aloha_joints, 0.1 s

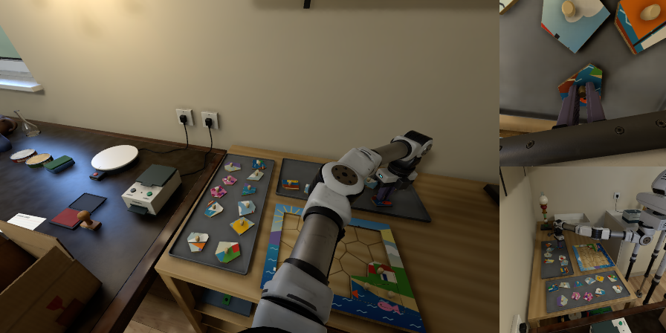R joints 12 95 100 41 79 87 -71, 832 -373 25, 0 0 -100, 32 -95 0, 11. Torso joints 557. Base. Camera 255 15 561, 77 14 -62, 18 -98 0
[0.209, 1.655, 1.754, 0.719, 1.377, 1.511, -1.237, 0.10, 0.557, 0.000, 0.000, 0.000]

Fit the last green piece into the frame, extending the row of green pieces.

[0.205, 1.677, 1.746, 0.725, 1.369, 1.531, -1.240, 0.00, 0.558, 0.000, 0.000, 0.000]
